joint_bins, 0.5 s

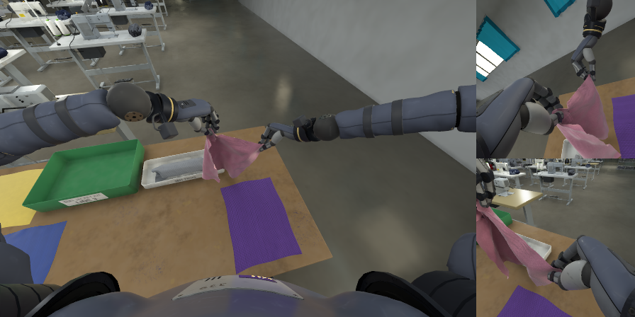R joints 116 43 -142 109 13 4 131, 517 -86 253, -18 58 -80, 92 39 7, 0, tips 14 41 125, 19 50 126, 4 48 125, -12 47 122, -28 49 109. L joints 89 57 -84 124 72 -44 26, 494 82 351, 19 -22 -96, -62 73 -29, 0, tips 17 -43 122, 21 -57 125, 4 -55 124, -13 -51 122, -28 -53 109. Torso joints 782. Base. Head 0 52. Camera 125 -1 687, 61 0 -79, 0 -100 0

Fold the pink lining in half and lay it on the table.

157 107 131 168 138 70 139 0 128 128 128 128 128 128 128 128 128 128 128 128 128 128 128 126 176 133 149 168 129 82 0 128 128 128 128 128 128 128 128 128 128 128 128 128 128 128 128 128 128 128 128 128
